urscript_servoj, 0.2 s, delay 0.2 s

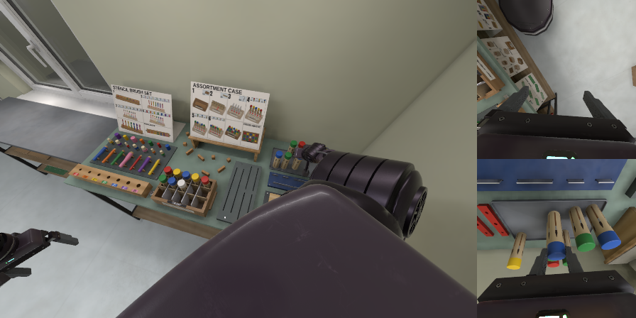R joints -32 19 45 95 -29 -43 53, 287 -636 940, 36 -44 -82, 78 63 1, 34. L joints 95 54 -113 86 -71 4 122, 510 342 1067, 0 0 -100, 0 100 0, 110. Torso joints 931. Base. Head -41 54. Camera 110 -48 1632, 44 -38 -81, -65 -76 0
servoj([-0.5594, 0.3289, 0.7895, 1.6594, -0.4975, -0.7461, 0.9226]) # right
rq_move(175) # right
servoj([1.6615, 0.9467, -1.9736, 1.4998, -1.2449, 0.0772, 2.1261]) # left
rq_move(0) # left
set_torso([0.931])
set_base([0.000, 0.000, 0.0000])
set_head([-0.7107, 0.9483])

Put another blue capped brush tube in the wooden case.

servoj([-0.5234, 0.3309, 0.9954, 1.8505, -0.8781, -0.9028, 1.1387]) # right
rq_move(184) # right
servoj([1.6615, 0.9460, -1.9736, 1.4988, -1.2450, 0.0775, 2.1258]) # left
set_base([0.000, 0.000, -0.0002])
